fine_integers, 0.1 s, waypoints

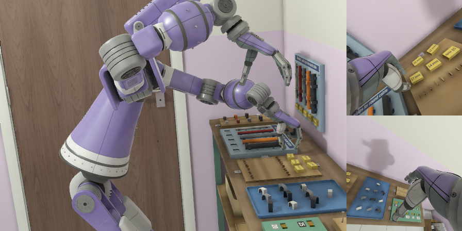R 423 -414 358, 0 0 -100, 96 -29 0, 96, tips 15 -12 123, 21 106 124, 4 106 125, -13 107 122. L 586 -10 31, 0 1 -100, -99 12 0, 14, tips 15 -26 124, 16 -67 125, 7 -44 74, -10 -40 66. Base. Camera 154 -1756 626, 1 97 -25, 100 -3 -8
42262,-41432,35836,-25247,-18678,-46,9600,1497,-1203,12307,2110,10564,12424,396,10633,12533,-1253,10668,12163,58590,-1042,3108,-20870,23445,112,1410,1535,-2648,12411,1552,-6749,12479,654,-4366,7428,-1010,-4025,6581,0,0,0

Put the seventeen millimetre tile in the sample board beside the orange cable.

42205,-41467,35806,-25203,-18689,53,9600,1492,-1200,12307,2112,10562,12425,393,10631,12533,-1256,10665,12164,58611,-1090,2762,-20819,23481,65,1415,1547,-2633,12412,1543,-6758,12481,665,-4331,7310,-1012,-4025,6591,-22,-5,-4
